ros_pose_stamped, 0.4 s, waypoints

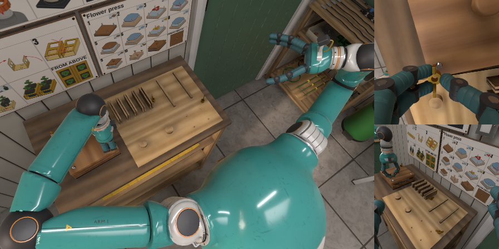R 317 -217 391, 66 67 -34, 74 -65 15, 126, tips 0 -75 146, 12 74 147, -12 74 147. L 438 294 112, -3 1 -100, 97 -24 -3, 6, tips 0 12 145, 12 -12 146, -12 -10 146. Base. Camera 83 292 892, 32 -31 -89, -54 -84 10
right_pose: {position: {x: 0.3170, y: -0.2173, z: 0.3907}, orientation: {x: -0.727, y: -0.376, z: -0.547, w: 0.177}}
right_gripper: {position: 0.1261}
right_thumb: {thumb_x: 0.0000, thumb_y: -0.0749, thumb_z: 0.1456}
right_index: {index_x: 0.0115, index_y: 0.0736, index_z: 0.1467}
right_middle: {middle_x: -0.0115, middle_y: 0.0736, middle_z: 0.1467}
left_pose: {position: {x: 0.4378, y: 0.2940, z: 0.1116}, orientation: {x: -0.786, y: -0.618, z: 0.009, w: 0.012}}
left_gripper: {position: 0.0061}
left_thumb: {thumb_x: 0.0000, thumb_y: 0.0123, thumb_z: 0.1447}
left_index: {index_x: 0.0115, index_y: -0.0116, index_z: 0.1462}
left_middle: {middle_x: -0.0115, middle_y: -0.0102, middle_z: 0.1460}
base: {forward: 0.0000, left: 0.0000, turn_left: 0.000}

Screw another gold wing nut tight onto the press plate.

right_pose: {position: {x: 0.3171, y: -0.2175, z: 0.3903}, orientation: {x: -0.727, y: -0.376, z: -0.547, w: 0.177}}
left_pose: {position: {x: 0.4380, y: 0.2942, z: 0.1082}, orientation: {x: -0.788, y: -0.615, z: 0.008, w: 0.015}}
left_gripper: {position: 0.0000}
left_thumb: {thumb_x: 0.0000, thumb_y: 0.0035, thumb_z: 0.1413}
left_index: {index_x: 0.0115, index_y: -0.0037, index_z: 0.1433}
left_middle: {middle_x: -0.0115, middle_y: -0.0043, middle_z: 0.1438}
base: {forward: -0.0001, left: 0.0000, turn_left: 0.000}
